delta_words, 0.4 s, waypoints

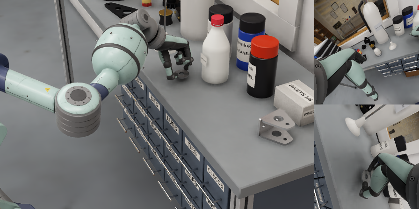R 54 748 1241, 37 89 -26, 59 -1 81, 22, tips 17 21 107, 17 71 108, 7 44 63, -10 42 56. L -299 523 1414, 0 100 0, -75 0 -66, 96, tips 15 12 123, 21 -106 124, 4 -106 125, -13 -107 122. Camera 763, -1 56 83, 100 2 0

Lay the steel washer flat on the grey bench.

R left 10 up 40 near 46 cw 5 tipright 1 close 15t500508498i501491497m500500499r500500500 L right 0
